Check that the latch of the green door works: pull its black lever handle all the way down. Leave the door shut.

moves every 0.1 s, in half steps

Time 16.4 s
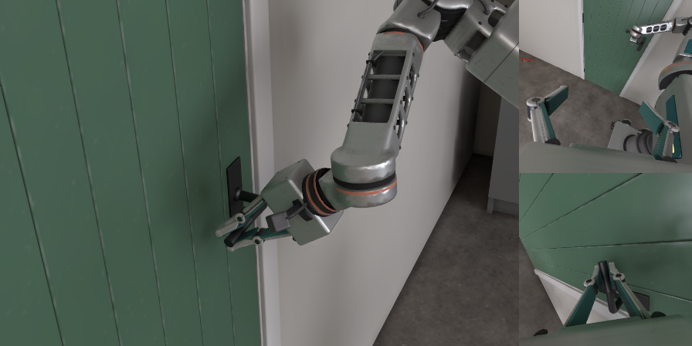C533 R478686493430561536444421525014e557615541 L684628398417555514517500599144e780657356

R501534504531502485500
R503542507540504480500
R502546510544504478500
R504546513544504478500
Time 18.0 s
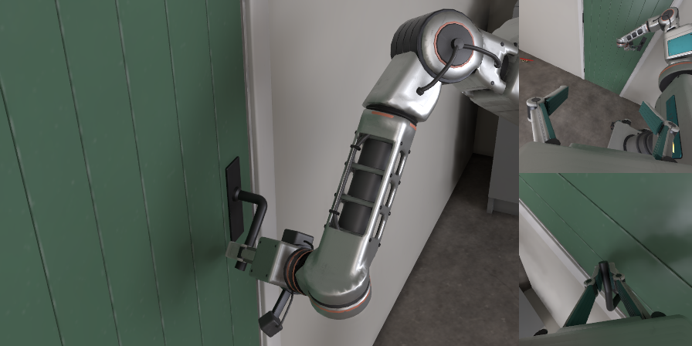C533 R481700499448540576421445475015e550616500 L684628397417555514517500599144e780657356

hold
hold
R505522517508502489500
R505524519510502487500
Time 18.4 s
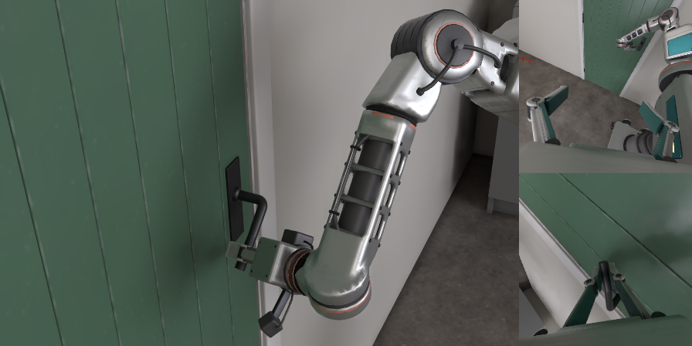C533 R481700499449540576420445475015e550616500 L684628397417555514517500599144e780657356

R505524519512502488500
hold
hold
hold
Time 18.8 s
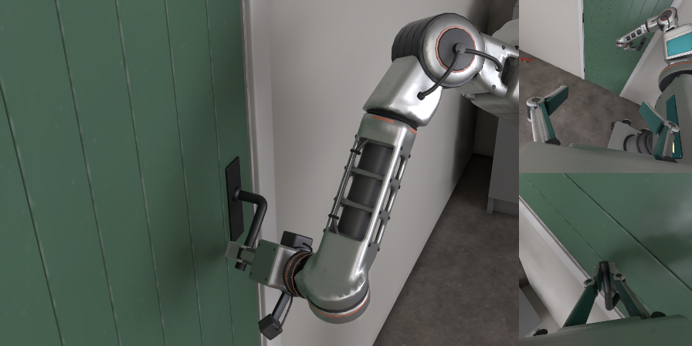C533 R481700499449538577420447473015e550617498 L684628397417555514517500599144e780657356

hold
R502518512492502499500
R499510504477502505500
R497502495466500511500
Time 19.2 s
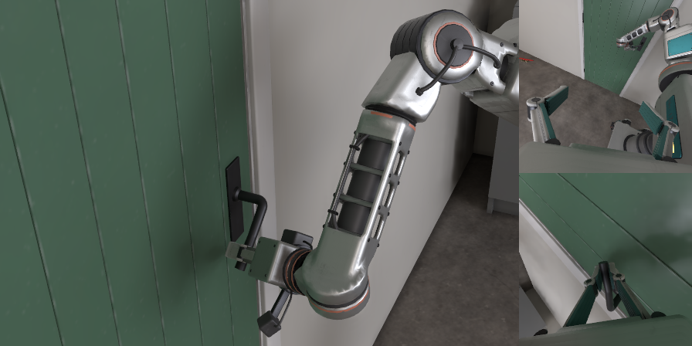C533 R481700499449540576420444476015e550616500 L684628397417555514517500599144e780657356

R494492489459498514500
R492484485457498518500
R492482485455498519500
R494480485455498519500
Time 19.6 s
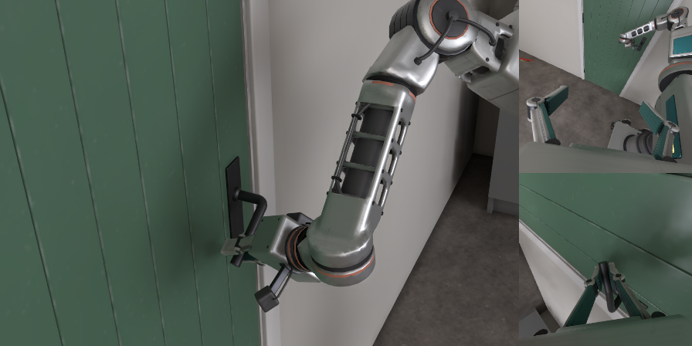C533 R479696496443552564428432491014e551613512 L684628397417555514517500599144e780657356

R494480487455498519500e509502597
R496478489455500519500e511508599
R498478490454500521500
R497476491454500521500
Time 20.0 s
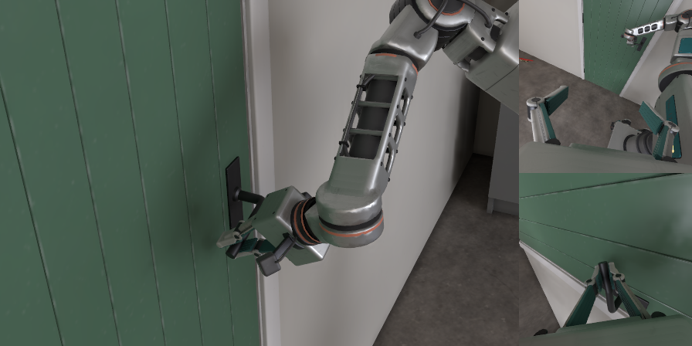C533 R478691494437559550436424508014e553613526 L684628397417555514517500599144e780657356

R499476494454500521500
R501480494459500518500
R503484496465500515534
R502494498476500510500
